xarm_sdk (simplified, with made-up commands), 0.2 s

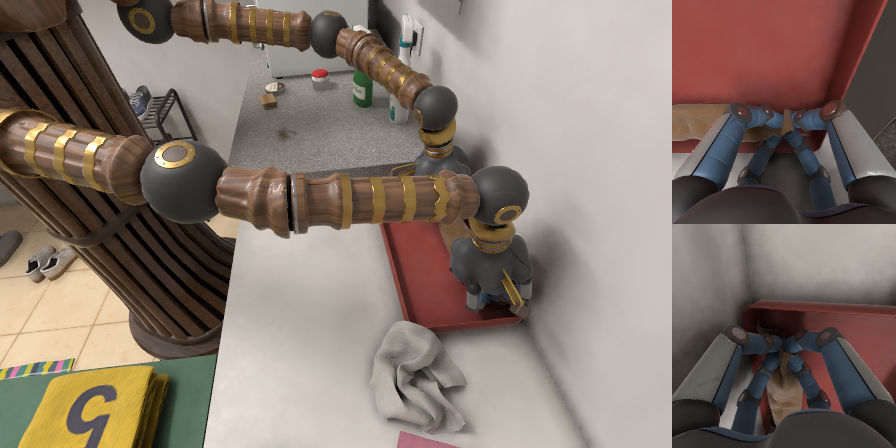R 985 -45 845, 23 11 -97, -92 36 -18, 10, tips 0 -16 172, 13 -1 171, 0 14 171, -13 -2 170. L 876 186 845, 24 11 -97, -92 35 -18, 10, tips 0 16 172, 14 1 170, -1 -14 170, -12 0 169. Base. Camera 834 -444 1419, -26 62 -74, 94 33 -5
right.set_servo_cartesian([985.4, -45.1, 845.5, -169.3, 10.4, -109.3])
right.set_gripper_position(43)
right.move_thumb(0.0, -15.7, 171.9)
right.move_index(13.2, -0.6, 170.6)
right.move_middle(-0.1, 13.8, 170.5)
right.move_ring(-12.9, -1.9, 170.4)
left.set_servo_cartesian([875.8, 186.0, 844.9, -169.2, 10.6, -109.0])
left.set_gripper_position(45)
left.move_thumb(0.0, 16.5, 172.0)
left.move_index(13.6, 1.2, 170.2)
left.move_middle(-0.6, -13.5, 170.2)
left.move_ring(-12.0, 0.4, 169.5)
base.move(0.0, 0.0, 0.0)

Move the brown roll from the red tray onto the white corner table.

right.set_servo_cartesian([984.9, -42.7, 844.9, -169.3, 10.4, -109.3])
right.set_gripper_position(0)
right.move_thumb(0.0, -16.7, 173.8)
right.move_index(12.2, -0.1, 171.5)
right.move_middle(0.0, 12.8, 171.5)
right.move_ring(-12.4, 0.1, 171.4)
left.set_servo_cartesian([875.5, 184.7, 844.8, -169.1, 10.5, -109.0])
left.set_gripper_position(0)
left.move_thumb(0.0, 17.0, 173.6)
left.move_index(13.1, 0.2, 171.3)
left.move_middle(0.4, -12.5, 171.3)
left.move_ring(-12.5, 0.4, 171.5)
base.move(0.0, -0.1, 0.0)
